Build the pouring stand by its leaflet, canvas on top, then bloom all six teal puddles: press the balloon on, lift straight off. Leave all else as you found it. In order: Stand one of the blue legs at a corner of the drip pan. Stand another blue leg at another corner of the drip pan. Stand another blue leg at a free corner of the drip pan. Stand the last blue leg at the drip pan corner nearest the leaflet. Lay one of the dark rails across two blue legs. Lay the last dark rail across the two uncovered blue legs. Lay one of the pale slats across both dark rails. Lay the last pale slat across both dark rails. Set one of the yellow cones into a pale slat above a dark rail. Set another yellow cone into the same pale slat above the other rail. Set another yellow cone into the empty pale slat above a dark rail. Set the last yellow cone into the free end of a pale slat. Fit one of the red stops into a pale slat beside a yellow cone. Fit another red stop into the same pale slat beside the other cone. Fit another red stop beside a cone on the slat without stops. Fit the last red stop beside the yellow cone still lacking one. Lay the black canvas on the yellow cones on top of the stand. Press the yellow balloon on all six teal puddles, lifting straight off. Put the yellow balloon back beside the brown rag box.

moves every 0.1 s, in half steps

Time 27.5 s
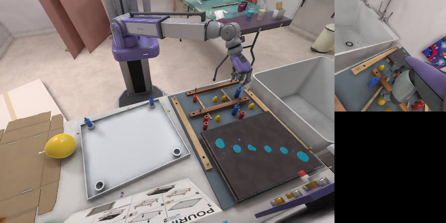C550 R586630405500600500556500417046t515517622i524578623m506578622r491531578l482532570e547584440

R531522505
R512518503
hold
hold
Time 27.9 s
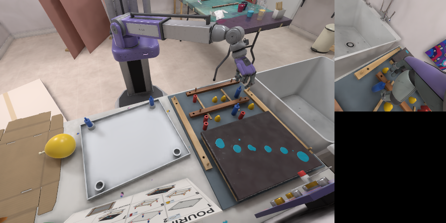C550 R590634405500600500556500417046t515517622i524578623m506578622r491531578l482532570e551587441

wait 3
R497496501
hold
R497496501
hold
hold
R497514501t500503500i500496500m500497501
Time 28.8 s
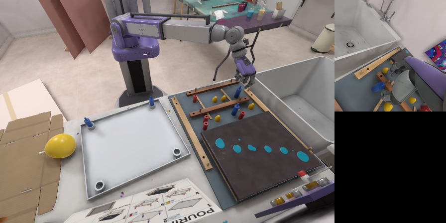C550 R590634405500600500556500417046t515517622i524578623m506578622r491531578l482532570e551587441

R497532501t500507500i500493500m500494501
R497544501t500510500i500490500m500491500
R497546501t500511500i500490500m500490500
R497536501t500511500i500494500m500489500
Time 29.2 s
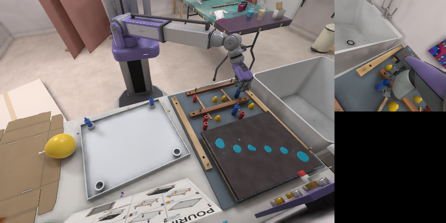C550 R590643405500600500556500417024t515528622i524566623m506567623r491531578l482532570e551594441

R497528501t500504500i500494500m500495500
R497516501t500504500i500495500m500495500
R499508502t501506497m500497498r500500499
Rt501514495i499495499m500494498r500499496l501500497
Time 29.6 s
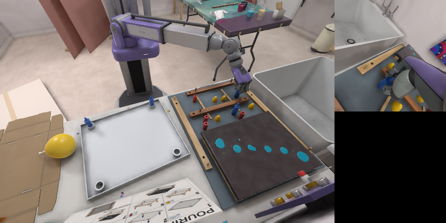C550 R590646405500600500556500417018t515530622i524563623m506563623r491532578l482532570e551597441

Rt502519492i498492498m499492496l501499496
R498500499r500499496l502499496
R498498499t502518493i498490497m500490496r500499496l501499496
R494486499500502500500t502516495i499491498m500491497r500499496l501500496
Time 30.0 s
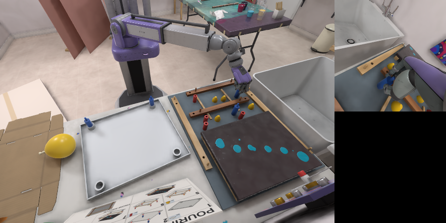C550 R590646405500600500556500417016t515532621i524563623m506563623r492530573l483531564e551598441

R488474497t502517494i499490498r500499496l501499496
R472456489500504500500t501512496i499493499m500493498r500499496l501500496
R455448479500504500500r500499496l501500496
R429448467500506500500r500499496
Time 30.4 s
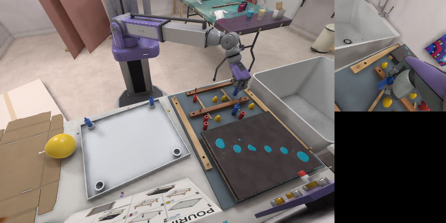C550 R584638402500600500554500416017t515532622i524563623m506563623r492529569l484531559e547592439

R407454457500508500500r500499496l500500498
R394464453500512500500r500500496
R390472452500512500500
R389480449500512500500t502515495i499493498m499492497r500500497
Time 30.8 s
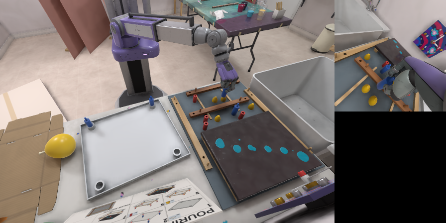C550 R564632392501600500547500412017t515532622i524563623m506563623r492529566l483531557e531586433

R389484449499510502500t502514496m499493497r500500497
R389486449499510502500
R389488449500512500500t501515495i498492499m500492497
R387490448500512500500t501517493i498491498m500491496
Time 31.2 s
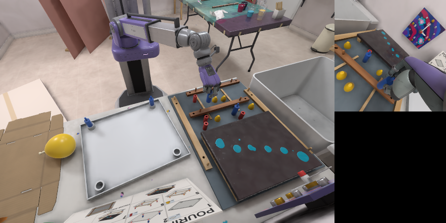C550 R542629381501600500540500408017t515532622i524563623m506563623r492528565l483531557e513584425

R387492450499512502500t501518493i498490498
R388494451499512502500t501516494i498491498m500492497
R389494449500512500500t501518493m500491496
R389494449500510500500
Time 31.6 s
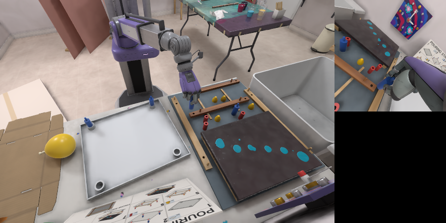C550 R520629370501600500533500406016t515532622i524563623m506563623r492528565l483531557e496583417

R389496449499510502500i499491498
R388496451499512502500
R388496451499512502500
R387498450500512500500
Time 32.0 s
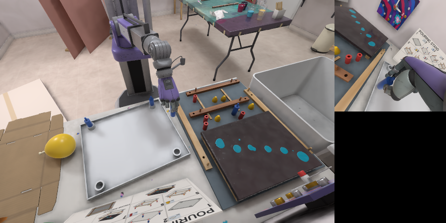C550 R498628359500600500526500403016t515532622i524562623m506563623r492528565l483531557e479583409

R387500448498512499500
R389504449497512501500
R388508451499512502500
R390512452500510500500
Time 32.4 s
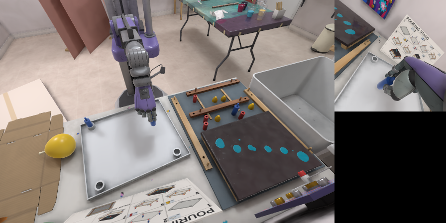C550 R476630349500600500518500402016t515532622i524562623m506563623r492528565l483531557e463584400

R395516451500510500500
R402518455499510502500
R416518463499510502500
R439512474
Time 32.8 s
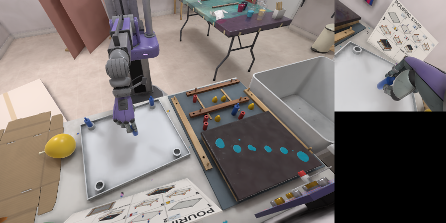C550 R458634340500600500512500401016t515532622i524562623m506563623r492528565l483531557e448587392

R461508484500504500500
R483502494t502516495i498492498m500492497
R494498499t502512496i498494499m500494498
R499496502497500501500
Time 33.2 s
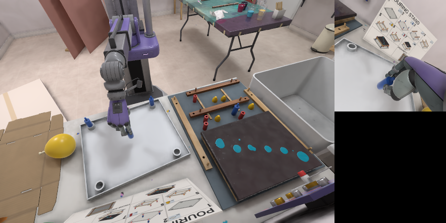C550 R455635338500600500511500401017t515531622i524563623m506563623r492528565l483531557e444588390

hold
Rt501513496
hold
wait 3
R500498504
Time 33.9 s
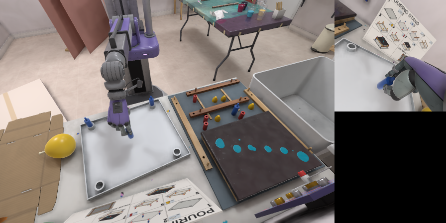C550 R455635338500600499511499401017t515531622i523563623m506563623r492528565l483531557e445588390

hold
R499498502
hold
hold
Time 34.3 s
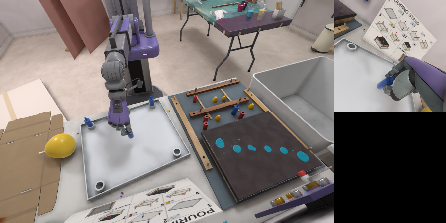C550 R455635338500600499511499401017t515531622i523563623m506563623r492528565l483531557e445588390

B504502503
B514508510
B528517521
B539524530
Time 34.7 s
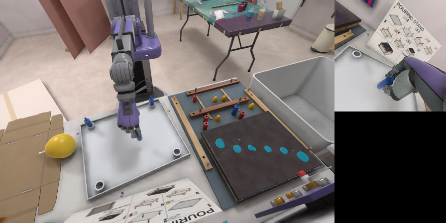C550 R469634333501600499515499401017t515531622i523563623m506563623r492528565l483531557e453588386

B545527534
B545527534
B538523529
B527516521
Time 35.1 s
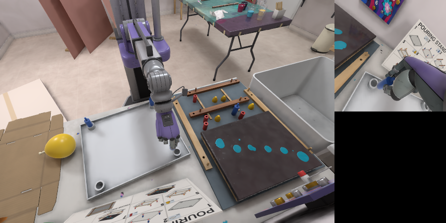C550 R502635323500600500523500403017t515531622i523563623m506563623r492528565l483531557e482588375

B512507510
hold
hold
hold
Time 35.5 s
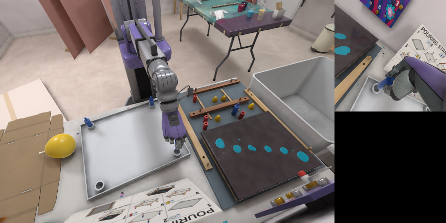C550 R505634323500600499524499403017t515531622i523563623m506563623r492528565l483531557e487588374

hold
hold
hold
hold
R497502501
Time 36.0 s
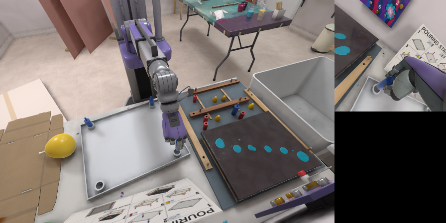C550 R505635323500600499524499403017t515531622i523563623m506563623r492528565l483531557e487588373

R496508500
R494516499
R494518499
R494516499500502500500
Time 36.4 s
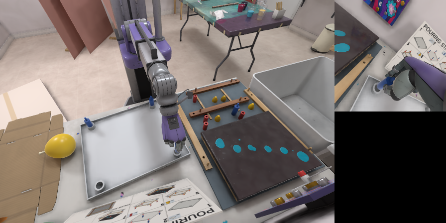C550 R504638323500600500524500403017t515531622i523563623m506563623r492528565l483531557e487591373

R496512500
hold
hold
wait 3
Rt500513496
